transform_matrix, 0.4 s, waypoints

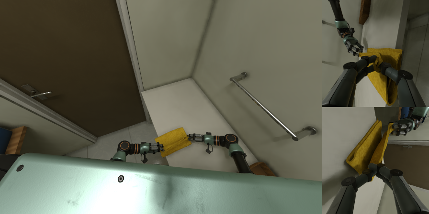R 356 -172 64, 15 89 -43, -1 44 90, 0, tips 0 -5 144, 12 -7 142, -12 7 148. L 271 13 61, 16 -91 -38, -27 33 -90, 0, tips 0 10 144, 12 -4 146, -12 -5 144. Base. Head 5 57. Camera 121 5 790, 54 5 -84, 9 -100 0
right matrix: -0.989 -0.010 0.147 0.356 0.128 0.436 0.891 -0.172 -0.073 0.900 -0.430 0.064; gripper: 0.000; thumb: 0.000 -0.005 0.144; index: 0.012 -0.007 0.142; middle: -0.012 0.007 0.148
left matrix: -0.950 -0.271 0.158 0.271 -0.246 0.330 -0.911 0.013 0.194 -0.904 -0.380 0.061; gripper: 0.000; thumb: 0.000 0.010 0.144; index: 0.012 -0.004 0.146; middle: -0.012 -0.005 0.144
base: 0.000 0.000 0.000
head: 0.087 0.995

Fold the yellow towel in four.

right matrix: -0.986 -0.052 0.157 0.350 0.120 0.432 0.894 -0.176 -0.114 0.900 -0.420 0.057; thumb: 0.000 0.021 0.127; index: 0.012 -0.019 0.134; middle: -0.012 -0.020 0.133
left matrix: -0.970 -0.189 0.156 0.265 -0.215 0.353 -0.911 0.010 0.117 -0.916 -0.383 0.054; thumb: 0.000 -0.015 0.128; index: 0.012 0.018 0.134; middle: -0.012 0.011 0.136
